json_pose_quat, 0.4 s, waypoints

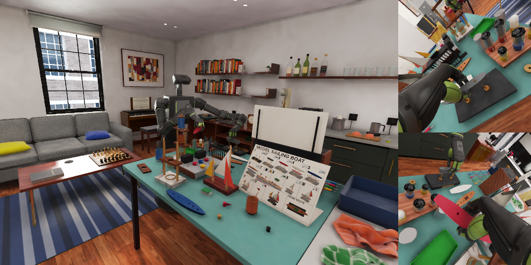R 468 -3 1004, -1 0 -100, 77 64 -1, 26, tips 15 25 124, 23 67 125, 6 66 125, -10 43 56, -22 42 51. L 588 301 912, 1 -1 -100, -11 99 -1, 15, tips 15 -36 125, 22 -67 126, 3 -65 126, -10 -40 66, -21 -39 60. Base. Camera 1910 -920 1404, -82 52 -24, 53 85 3
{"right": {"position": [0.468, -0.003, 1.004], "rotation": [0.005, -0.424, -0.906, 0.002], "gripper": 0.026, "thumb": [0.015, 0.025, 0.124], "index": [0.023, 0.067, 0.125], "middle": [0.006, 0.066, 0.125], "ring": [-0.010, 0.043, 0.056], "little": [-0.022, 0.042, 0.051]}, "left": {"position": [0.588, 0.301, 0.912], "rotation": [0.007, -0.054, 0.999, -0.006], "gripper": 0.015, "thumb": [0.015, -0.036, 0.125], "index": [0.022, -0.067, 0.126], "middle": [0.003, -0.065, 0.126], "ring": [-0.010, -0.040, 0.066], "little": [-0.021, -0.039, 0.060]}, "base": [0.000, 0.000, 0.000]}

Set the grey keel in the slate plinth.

{"right": {"gripper": 0.011, "thumb": [0.016, 0.032, 0.123], "index": [0.023, 0.062, 0.124], "middle": [0.006, 0.063, 0.124], "little": [-0.021, 0.041, 0.051]}, "left": {"position": [0.587, 0.301, 0.864], "rotation": [0.008, -0.052, 0.999, -0.007], "gripper": 0.000, "thumb": [0.015, -0.052, 0.120], "index": [0.022, -0.061, 0.125], "middle": [0.004, -0.058, 0.123], "ring": [-0.010, -0.041, 0.066], "little": [-0.021, -0.039, 0.059]}}
